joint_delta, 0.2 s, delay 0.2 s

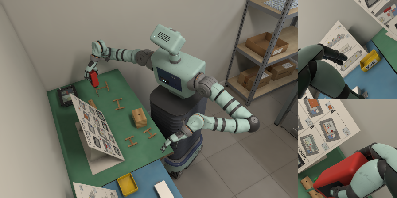R joints 33 78 22 125 125 -133 91, 428 -373 269, 0 1 -100, 99 -11 0, 36, tips 13 13 104, 17 62 105, 4 63 105. L joints 9 77 1 142 51 -59 68, 463 266 148, 43 -12 -89, -86 23 -45, 81, tips 13 10 103, 18 -89 104, 3 -89 105. Torso joints 184. Base. Camera 985 637 1165, -51 -48 -71, -66 75 -4

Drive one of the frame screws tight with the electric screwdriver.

R512486470365377468514485t502527493i500483496m500491497 L500501501500500500500500t500500500 B500500500
